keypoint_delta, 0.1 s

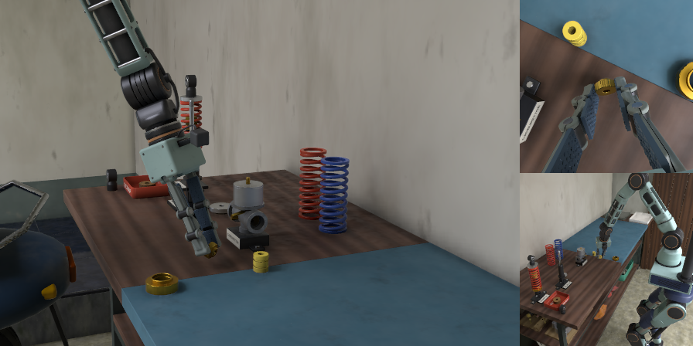R -90 393 1134, 36 92 -17, -44 0 -90, 25. Base. Camera 441, 0 24 97, 100 -1 0

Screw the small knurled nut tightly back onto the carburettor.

R515489490458512495480512537
